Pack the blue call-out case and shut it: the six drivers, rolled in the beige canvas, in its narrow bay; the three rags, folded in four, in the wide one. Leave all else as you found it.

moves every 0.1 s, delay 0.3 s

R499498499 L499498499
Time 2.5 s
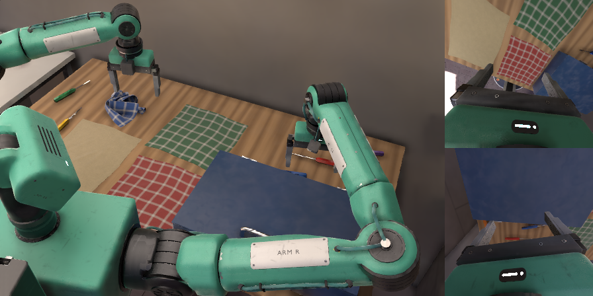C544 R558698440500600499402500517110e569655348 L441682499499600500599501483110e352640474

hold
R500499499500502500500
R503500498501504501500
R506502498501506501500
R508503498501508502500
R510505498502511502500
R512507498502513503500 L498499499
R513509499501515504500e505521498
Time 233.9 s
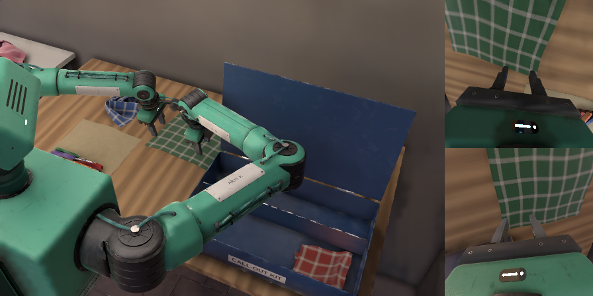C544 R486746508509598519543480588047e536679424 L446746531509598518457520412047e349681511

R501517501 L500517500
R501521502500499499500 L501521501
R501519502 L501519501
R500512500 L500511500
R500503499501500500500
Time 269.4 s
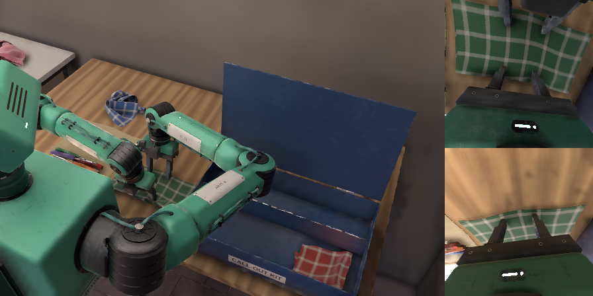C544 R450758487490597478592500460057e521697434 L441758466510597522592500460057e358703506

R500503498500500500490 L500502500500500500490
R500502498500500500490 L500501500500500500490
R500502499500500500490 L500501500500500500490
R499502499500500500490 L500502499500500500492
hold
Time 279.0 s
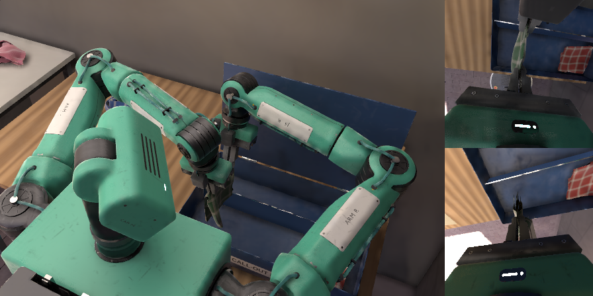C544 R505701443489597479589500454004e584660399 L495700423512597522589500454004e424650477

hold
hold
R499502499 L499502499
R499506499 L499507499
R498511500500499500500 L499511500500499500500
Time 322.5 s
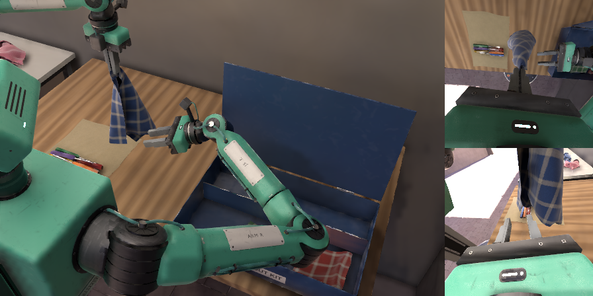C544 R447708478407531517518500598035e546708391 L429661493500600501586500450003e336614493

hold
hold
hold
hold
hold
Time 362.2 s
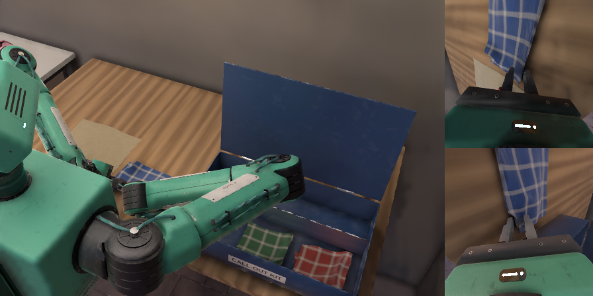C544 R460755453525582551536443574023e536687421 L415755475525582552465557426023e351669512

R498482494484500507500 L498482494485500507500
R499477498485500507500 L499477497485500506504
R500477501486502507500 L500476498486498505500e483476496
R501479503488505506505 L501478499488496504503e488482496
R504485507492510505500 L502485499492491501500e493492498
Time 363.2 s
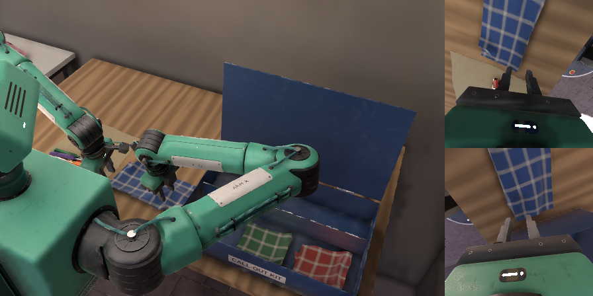C544 R461741454507599511558487580031e542673415 L415741471508598516473518405031e338651510

R506495512497517502500e498500502 L502495498499483497500
R505495513497516502505e499498502 L502495499499484497505
R505494513497516502500 L502495498500484497500
R506494513496517502500 L502495498500484497500
R506495513496517503500 L502494498499484497500
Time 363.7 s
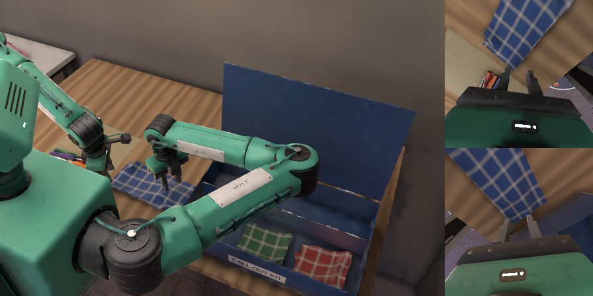C544 R464739462505600501581496559040e542674415 L416739471509598517505517402040e339653510

R505495513497516503504 L502494498499483497504e503501501
R505494513497516502500 L502495498499483496500e503501500
R504495513496516502503 L504495498499484496503
R498497513496517501500 L508497497499484497500
R491498513496517500503 L513498496500484497503
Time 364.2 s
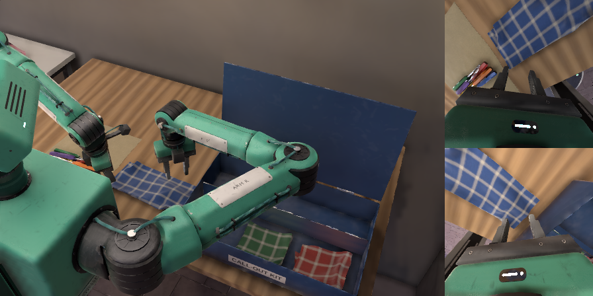C544 R468737469499600494595503531044e541673416 L417737470509598519536514408044e340653510

R486499513496516500500 L517499495500484496500
R483499513496516499503 L519499494499484496503
R481499513496517499500 L520500493499484496500
R481500512496517499503 L520500494499484496504
R482500512496516499500 L521499494499484496500
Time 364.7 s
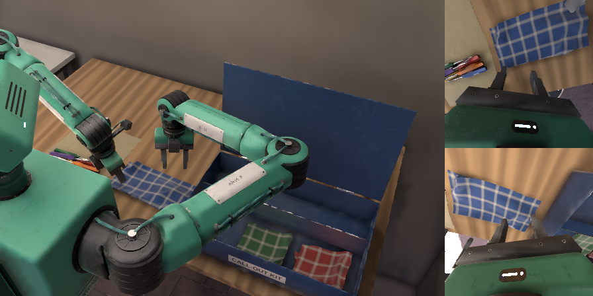C544 R464737477494599486600506499053e537674422 L424736468509598520563510423053e346655511

R482499512496516499500 L520500493500484496500
R484499511497514499500 L517500494500486496500e521505498
R487499509497511499504 L514499495499489497503
R490499506498509499500 L511499497499491498500
R492499504499507500500 L508499497500494498500
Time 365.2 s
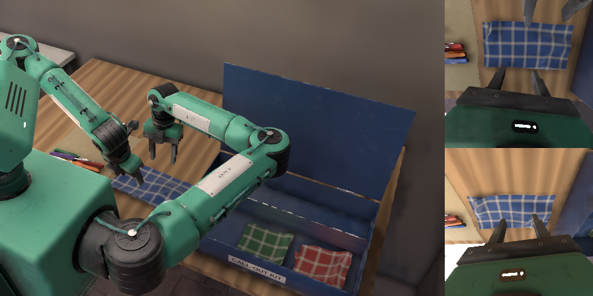C544 R455737484491598480595502468056e528676431 L435737465510597522584504446057e359659511

R496499502 L504499498500497499500
R498499500500501500500
hold
hold
R500498499
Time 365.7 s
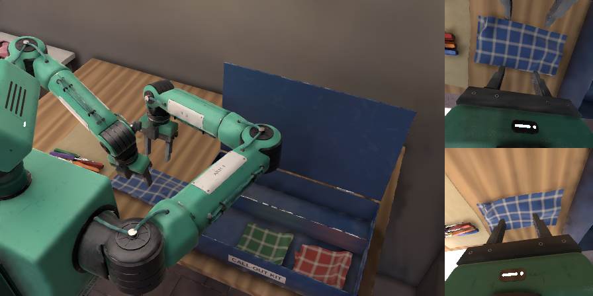C544 R451737487489597478590500457060e523676435 L439737464510597522590501457060e365660510

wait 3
R500510499 L500510500
R500522499 L501521502
R500530499 L502529503
R500531499500500500497 L502532504501500500497
R500530498 L501530503e505520500
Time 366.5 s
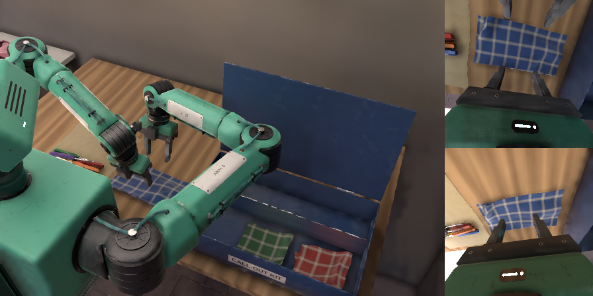C544 R451739487490597478590500457060e523677435 L439739464510597522590500456060e365661510

R499525499e497511500 L501524502e503515500
R499514499e497507501 L501513501
R500503499e499505500 L500503499
Re499505500
hold
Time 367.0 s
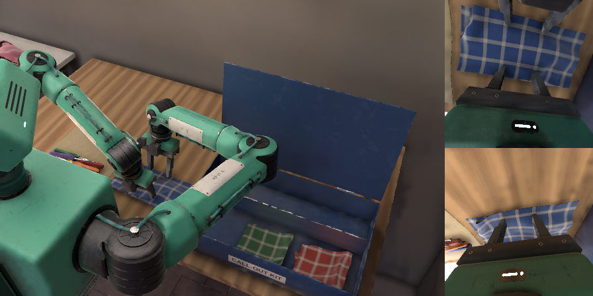C544 R451756487489597478590500457057e522685435 L440755466510597522590501456057e367671510

hold
hold
L500500499
R499500499 L500501499
R499502499 L500501500
R499503498 L500501500
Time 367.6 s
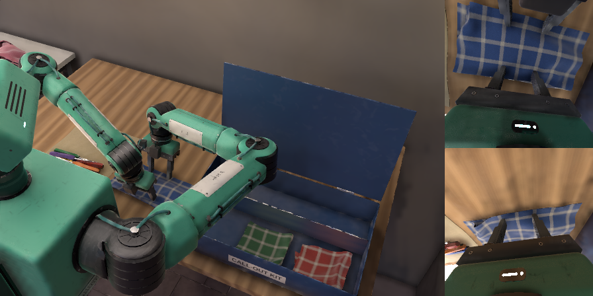C544 R451757487490597478590500457057e522686435 L440757466510597522590501456057e368672510

R500502498 L500501500
R500502498 L500501500
R499502498 L499502500
L499501500
R500502498499500500490 L499501500500499500490
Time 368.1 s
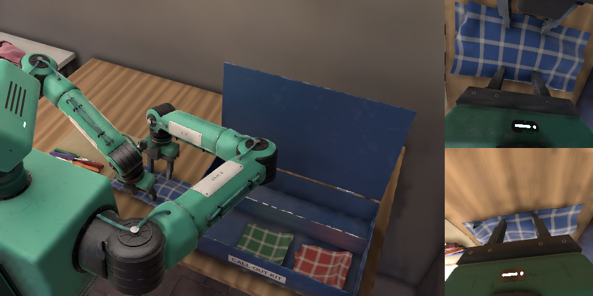C544 R451758487489597478590500457057e522687435 L441758466510597522590501456057e368673510

R500502498499500500490 L499501500500499500490
R500502499500500499490 L499501500500500500491
hold
hold
L500502500
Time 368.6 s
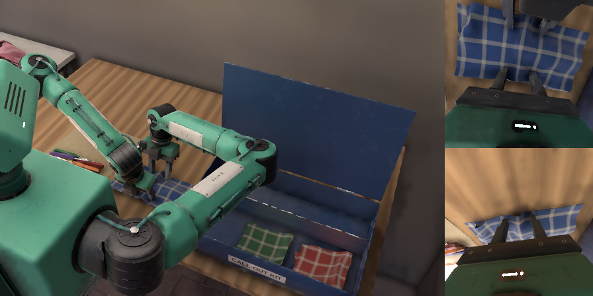C544 R450759487489597478590501456048e522687435 L441758466511597522590500457048e367673510

hold
hold
L499501500
hold
hold
hold
L500502500
hold
hold
L499501500
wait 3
L500502500
hold
hold
L500501500
hold
hold
L499502500
hold
hold
L500501500
hold
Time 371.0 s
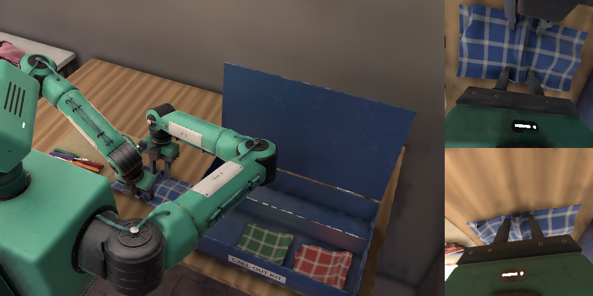C544 R450759487489597479590501457040e522687435 L441758466511597522590500457039e367674510

hold
L499502500
hold
hold
hold
hold
L500501500
hold
hold
L499502500
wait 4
L500501500
hold
hold
L499502500
hold
hold
R500503498499500499490 L500502500500500501490
R500502498499500499490 L500501500500500501490
R501502499499500500490 L499501500500500500492
L499502500
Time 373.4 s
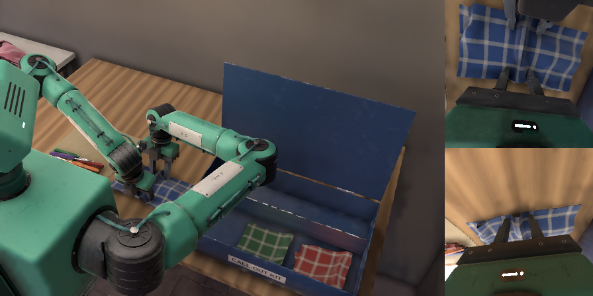C544 R450759487489597479590501457040e522687435 L441758466511597522590500457036e367674510

R501503498500500499500
R501502498
R501502499500500499490 L500501499500500500490
R501502499499500499490 L500502499500500500490
R501502498499500499494 L499502499500500500494
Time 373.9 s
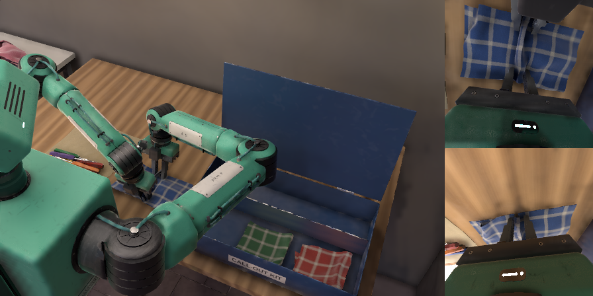C544 R450758487489597479590501457022e522687435 L441758467511597522590500456022e367674510

R501502499500500500494 L499502499500500500494
R501502499500500500500 L500502499500500500495
hold
L499502500
hold
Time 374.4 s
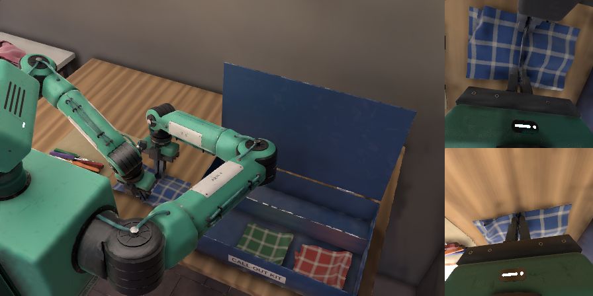C544 R450758487489597479590501457005e522687435 L441758466511597522590500456005e367674510

hold
L499501499500500501490
hold
L499502500
hold
hold
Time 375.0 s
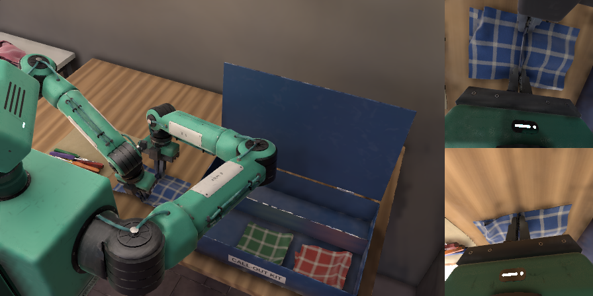C544 R450758487489597478590501457005e522687435 L441758466511597522590500456004e367674510

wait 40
R500496498 L499495499
R500490498 L499488499
R500480499 L500480499
R500472499 L500473499
R499466498 L499466498
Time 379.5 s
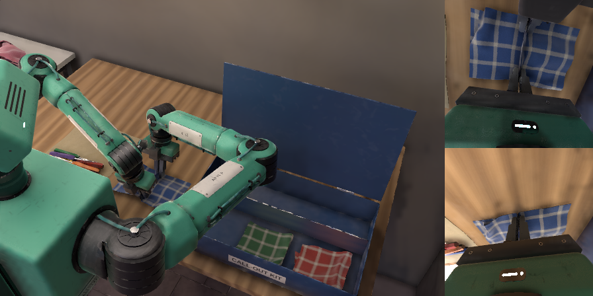C544 R450758487489597478590500457004e522687435 L441757467510597522590501456004e367673510

R499462498 L499461498e495476500
R500459498 L500460498e496475499
R501460496 L501460496e498477498
R503460494 L503460493e500478498
R505461491 L505461491e503479497
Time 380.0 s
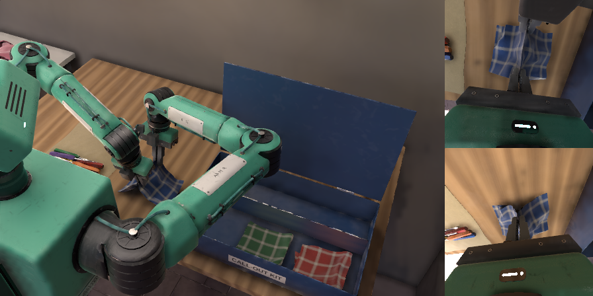C544 R450741486489597478590500457004e523679435 L441740466510597523590501456004e365664510

R505461489 L506461489
R505462488 L506461488
R506463487 L506463487
R508466485 L508466486
R513472481 L514472480
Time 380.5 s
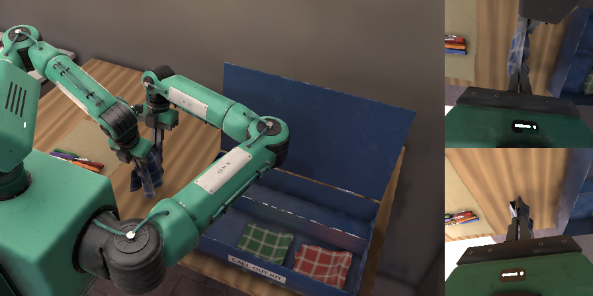C544 R453720483489597478590500457004e527668432 L443719462510597523590501456004e366651508

R519479476 L518479476
R519485475 L519485475499500500500e527490489
R516489478 L516488479
R512491484 L511491484
R508493489 L508494489500500499500
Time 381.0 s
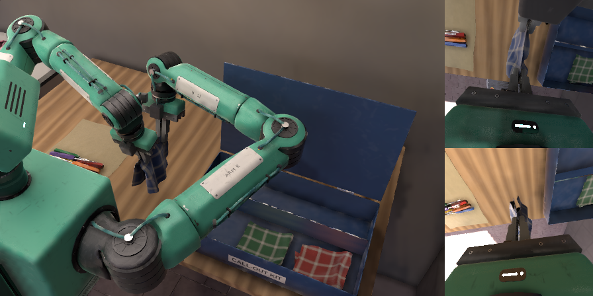C544 R460705473489597479590500457004e534661425 L450704453510597522590501456004e375641503

R503496494 L504496494
hold
L498499499
hold
hold
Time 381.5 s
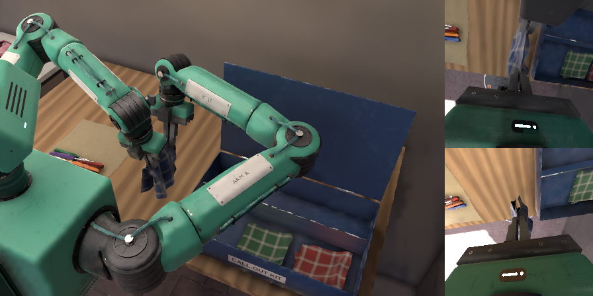C544 R465702466489597478590500457004e539659417 L455701446510597522590500457004e384638499

hold
hold
hold
R498498500
hold
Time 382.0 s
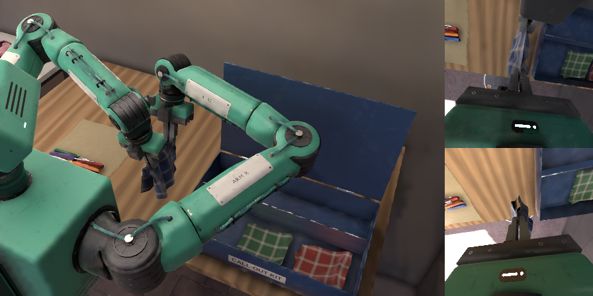C544 R465702466489597478590500457004e539659417 L455701446510597522590500457004e384638499

hold
hold
B500498500
B498489500
B496474501
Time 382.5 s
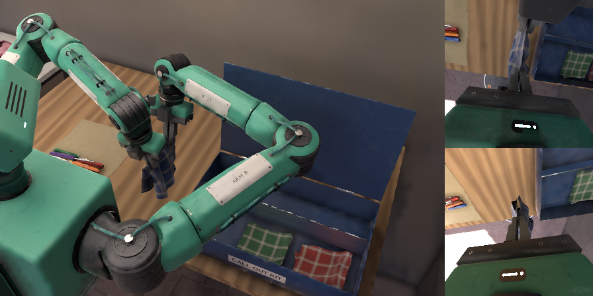C544 R465702466489597478590500457004e539659418 L455702446510597522590500457004e384638499

R502498497 B494461502
B493454502
B493455501
B495465501
B498481501
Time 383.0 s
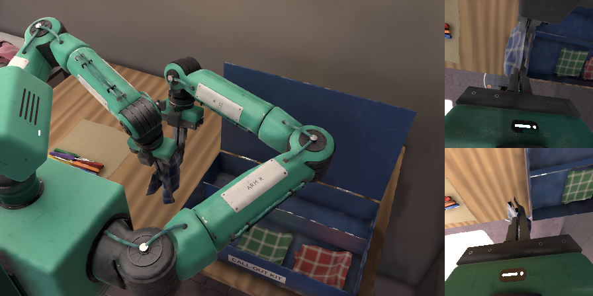C544 R474702460490597478590500457004e547659412 L465701439511597522590500457004e392638493

hold
hold
hold
hold
hold
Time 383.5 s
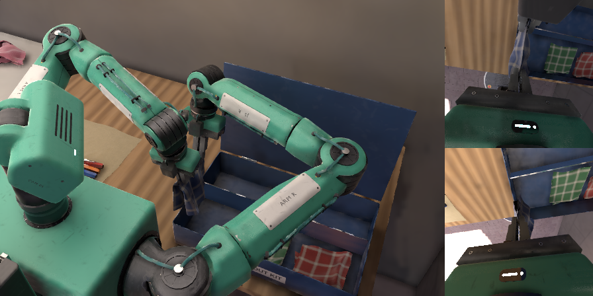C544 R485702453489597478590500457004e560659405 L475702433510597522590500457004e404638485

hold
hold
hold
hold
hold
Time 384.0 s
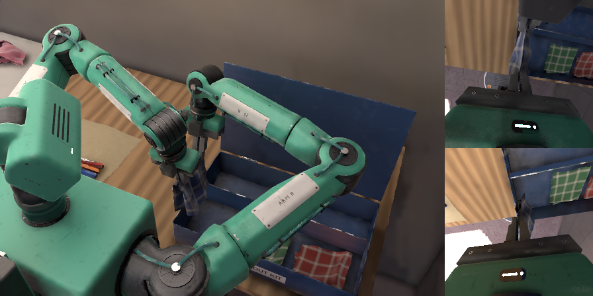C544 R485702452489597478590500457004e560659404 L476702432510597522590500457004e404638485

hold
hold
hold
hold
hold
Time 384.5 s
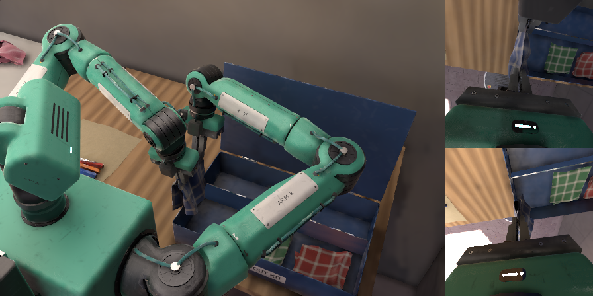C544 R485702453489597478590500457004e560659405 L475702432510597522590500457004e404638485

hold
hold
hold
hold
hold
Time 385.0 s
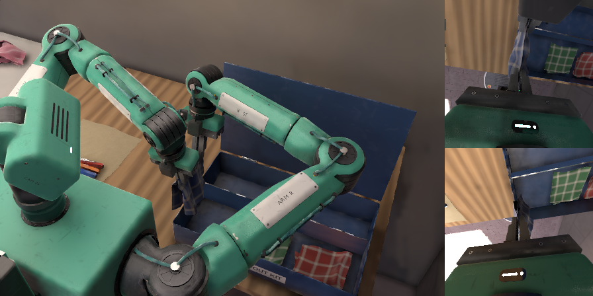C544 R485702453489597478590500457004e560659405 L475702432510597522590500457004e404638485

hold
hold
hold
hold
hold
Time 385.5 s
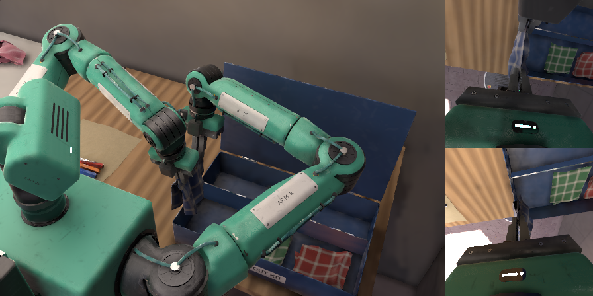C544 R485702453489597478590500457004e560659405 L475702432510597522590500457004e404638485

hold
hold
hold
hold
hold
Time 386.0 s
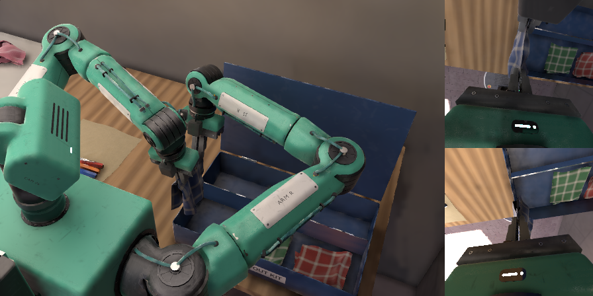C544 R485702453489597478590500457004e560659405 L475702432510597522590500457004e404638485

hold
hold
hold
hold
hold
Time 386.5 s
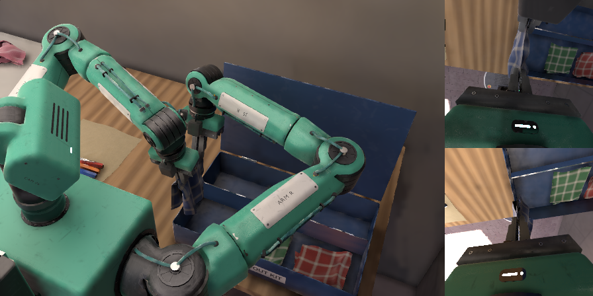C544 R485702453489597478590500457004e560659405 L475702432510597522590500457004e404638485

R502499499 L502499499
R506500498 L506500498
R510501497 L510502497
R512503496 L512503496
R511507496 L510507496
R508512497 L508512497
